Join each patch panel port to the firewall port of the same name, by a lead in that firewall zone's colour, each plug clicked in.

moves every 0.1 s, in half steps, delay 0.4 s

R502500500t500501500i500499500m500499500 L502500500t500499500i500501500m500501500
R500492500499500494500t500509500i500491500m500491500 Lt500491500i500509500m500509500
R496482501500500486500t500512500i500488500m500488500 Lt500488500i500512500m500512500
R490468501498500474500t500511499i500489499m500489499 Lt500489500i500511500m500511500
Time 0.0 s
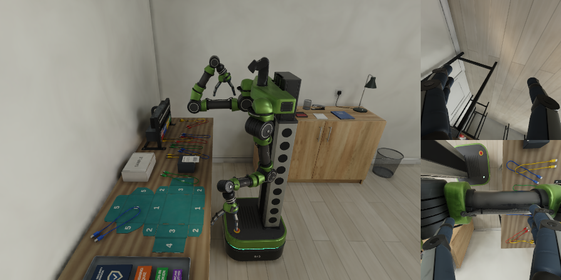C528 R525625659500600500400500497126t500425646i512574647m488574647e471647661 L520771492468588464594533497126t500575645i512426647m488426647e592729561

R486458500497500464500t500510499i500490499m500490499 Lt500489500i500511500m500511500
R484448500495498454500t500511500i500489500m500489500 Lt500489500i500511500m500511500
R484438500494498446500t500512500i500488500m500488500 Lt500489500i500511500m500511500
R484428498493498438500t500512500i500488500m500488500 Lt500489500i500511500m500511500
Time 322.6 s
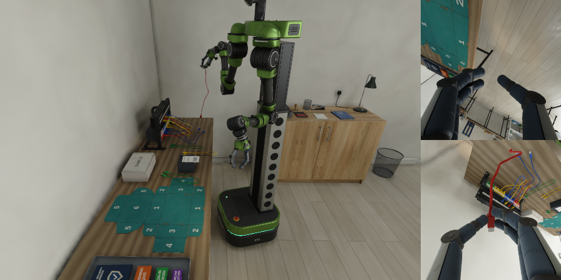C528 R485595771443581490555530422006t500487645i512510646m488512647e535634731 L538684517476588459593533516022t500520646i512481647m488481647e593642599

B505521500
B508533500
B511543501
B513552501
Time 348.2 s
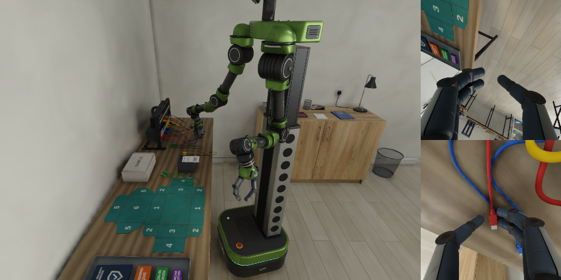C528 R476731700503600507430497571023t500479645i512519647m488520647e516635655 L537684453476588459593533517022t500520646i512481647m488481647e593642536

hold
Rt500504500i500495500m500495500
Rm500494500
Ri500494500m500494500
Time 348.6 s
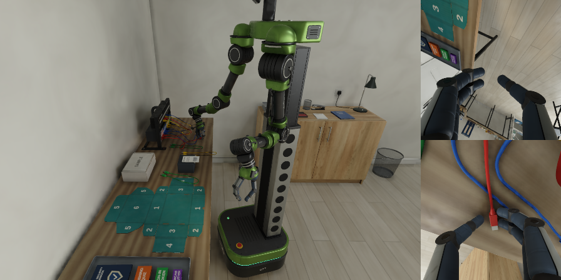C528 R479732697504600507442497581023t500479645i512519647m488519647e519637652 L537684453476588459593533517022t500520646i512481647m488481647e593642536

Rt500505500i500494500m500494500
Ri500494500m500494500
Rt500502500i500494499m500497499
Rt500499500i500494500m500499499
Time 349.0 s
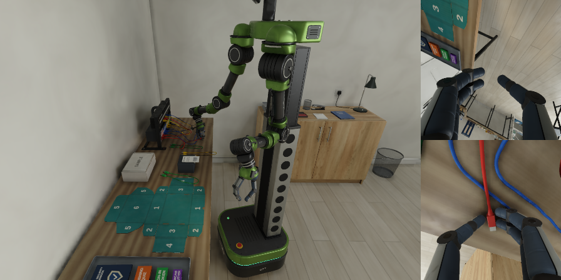C528 R479733697504600507444497583016t500482645i512515647m488515647e520637652 L537684453476588459593533517022t500520646i512481647m488481647e593642536

Rt500503499i500498499m500496498
Rt500507498i500497498m500493498
Rt500511496i500495497m500491497
Rm500492497
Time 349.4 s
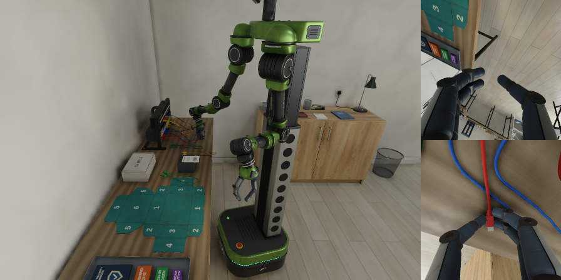C528 R479733697504600507444497583010t500484646i512510647m488512647e520637652 L537684453476588459593533517022t500520646i512481647m488481647e593642536

Rt500509497i500494498
hold
hold
R502484500502496502500
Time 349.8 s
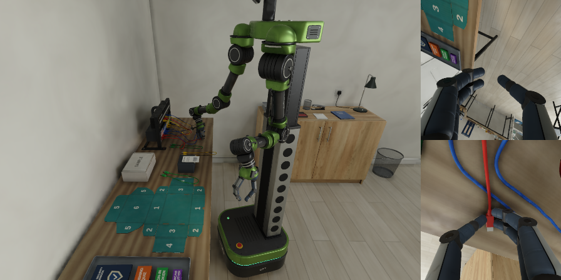C528 R479733697504600507444497583008t500485645i512510646m488511647e520637652 L537684453476588459593533517022t500520646i512481647m488481647e593642536

R502466500504494506500
R504450498511486515500
R504438496518478525500
R506430494524464532500
R506420494524452532500
R505414492522442528500
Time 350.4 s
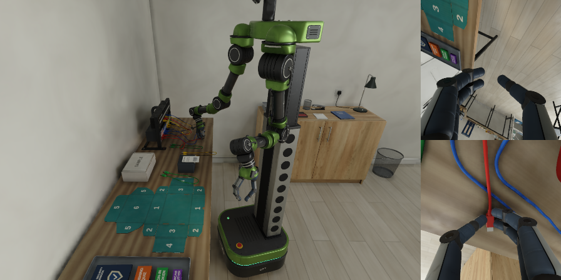C528 R479731697503600507443496582008t500485645i512510647m488511647e521638650 L537684453476588459593533517022t500520646i512481647m488481647e593642536

R501412490521436523500
R495414488519432517500
R489414483517432515500
R485414481515430511500
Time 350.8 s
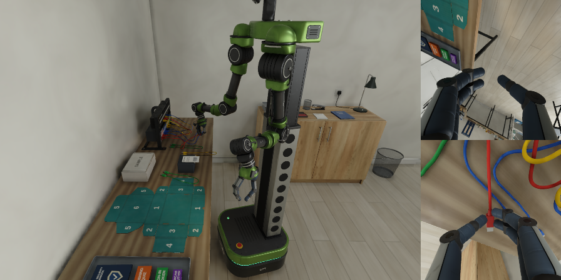C528 R479721697486598517432478570008t500485645i512510647m488511647e532644639 L537684453476588459593533517022t500520646i512481647m488481647e593642536

R481414477513430509500
R478418474514430505500
R472422474512430503500
R464428476510430499500
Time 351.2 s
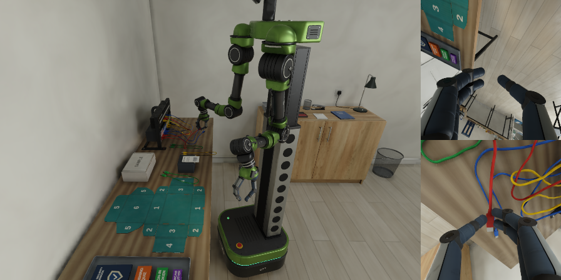C528 R478707695469593519416464539008t500485645i512510647m488511647e540646630 L537684453476588459593533517022t500520646i512481647m488481647e593642536

R455436477508430497500
R443446478507430492500
R431458479505430490500
R419470479503430488500
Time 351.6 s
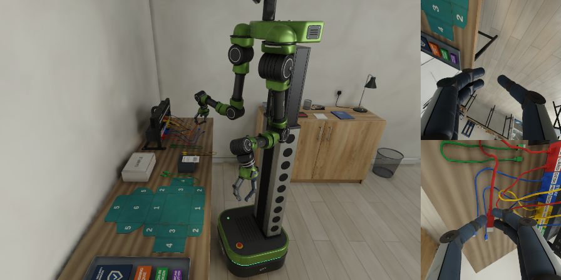C528 R474694691459590512409459502008t500485645i512510647m488511647e543646627 L537684453476588459593533517022t500520646i512481647m488481647e593642536

R411480480505430488500
R409488480509430489500
R407492482513430491500
R407494482514430493500
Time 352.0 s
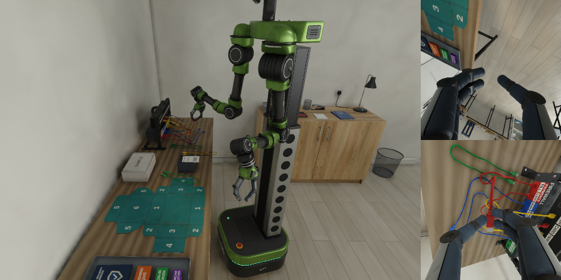C528 R466685688460592499414462466008t500485645i512510647m488511647e539646630 L537684453476588459593533517022t500520646i512481647m488481647e593642536

R407494482516432493500
R409496482519432491500
R409498482523434489500
R411504484523434489500
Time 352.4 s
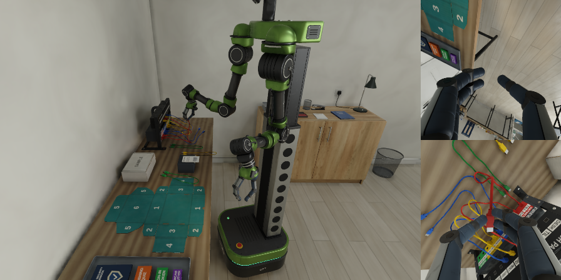C528 R451683684469594489431469434008t500485645i512510647m488511647e528644635 L537684453476588459593533517022t500520646i512481647m488481647e593642536

R415508484523438487500
R425512487521444487500
R435514490521452489500
R448516495519460491500
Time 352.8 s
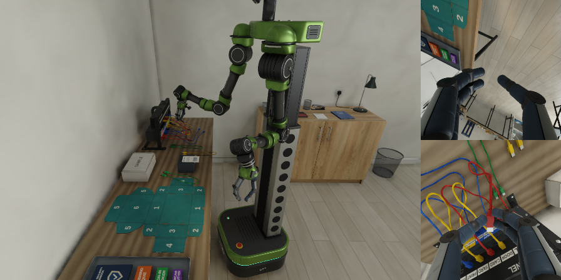C528 R437682682478597488460480411008t500485645i512510647m488511647e518641637 L537684453476588459593533517022t500520646i512481647m488481647e593642536

R460516495514468493500
R476510496
R490506497504490498500
hold
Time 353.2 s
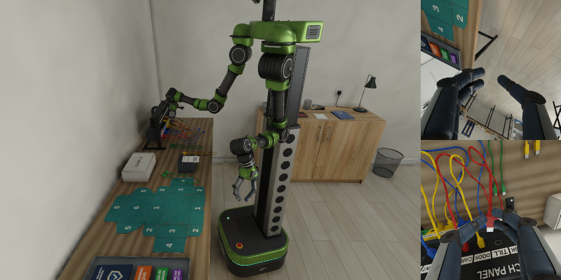C528 R424685680489599494490493401008t500485645i512510647m488511647e509637637 L537684453476588459593533517022t500520646i512481647m488481647e593642536

hold
R502498500
hold
hold
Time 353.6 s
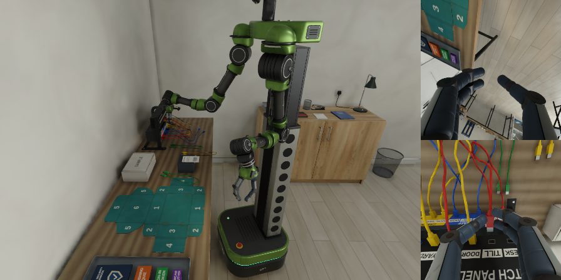C528 R418687680493600499504499400008t500485645i512510647m488511647e505635636 L537684453476588459593533517022t500520646i512481647m488481647e593642536

R492498499496498498500
R480498501492494495500
R470496502488492493500
R470496502489490491500
R478496501
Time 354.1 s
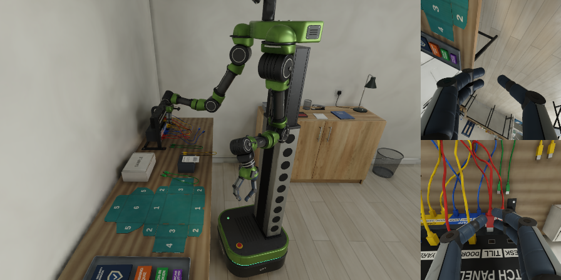C528 R418687680493600499504499400008t500485645i512510647m488511647e505635636 L537684453476588459593533517022t500520646i512481647m488481647e593642536

hold
hold
hold
hold
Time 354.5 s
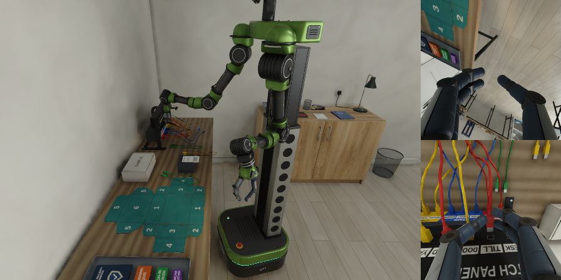C528 R414687680497600493508494401008t500485645i512510647m488511647e500632638 L537684453476588459593533517022t500520646i512481647m488481647e593642536

hold
hold
R496498498
R490498497
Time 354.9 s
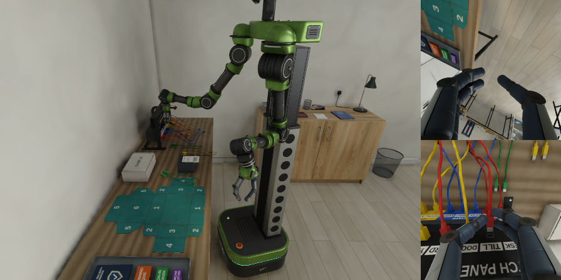C528 R413687680498600492509492401008t500485645i512510647m488511647e498631639 L537684453476588459593533517022t500520646i512481647m488481647e593642536

R486498497
R488498499
R490498499
R490496499
R490496499
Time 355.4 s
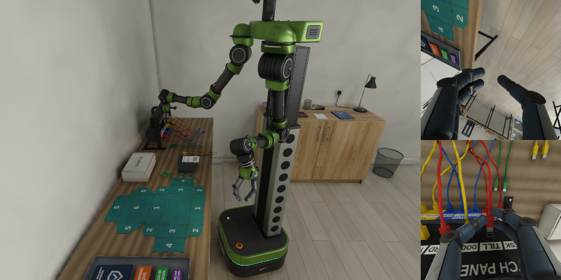C528 R412687680498600492510492401008t500485645i512510647m488511647e497630639 L537684453476588459593533517022t500520646i512481647m488481647e593642536

R492498499
R492498499
R490498499
R488498499
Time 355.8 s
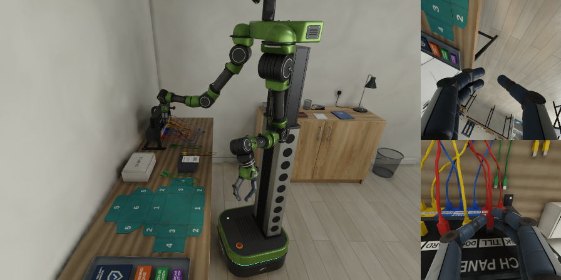C528 R410687680498600492509493401008t500485645i512510647m488511647e495629640 L537684453476588459593533517022t500520646i512481647m488481647e593642536

R488498499
hold
hold
hold
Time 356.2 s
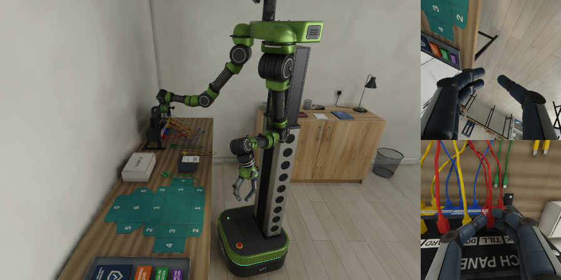C528 R409687680498600492509492401008t500486645i512510647m488511647e494628640 L537684453476588459593533517022t500520646i512481647m488481647e593642536

R492500499499500508500t500509496i500492496m500490496
R490500499499500512500t500512495i500490496m500489496
R486500499499500512500
R484498499499500510500
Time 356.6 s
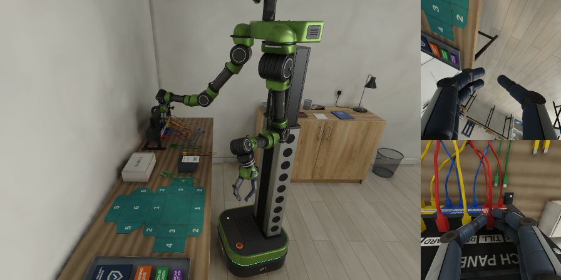C528 R408687680498600492509492401008t500486645i512510647m488511647e492627640 L537684453476588459593533517022t500520646i512481647m488481647e593642536

R480498499m500488495
R478500501
R474498500
R474498500
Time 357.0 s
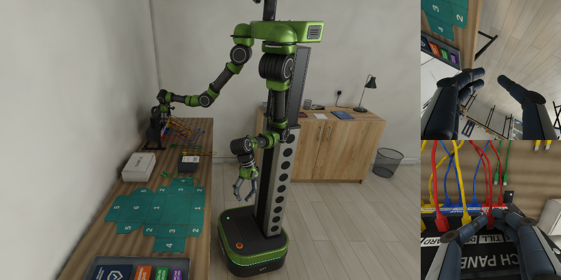C528 R408687680494599492510492401007t500486645i512510647m488511647e494628640 L538684453476588459593533517022t500520646i512481647m488481647e593642536

R474498500
hold
hold
hold
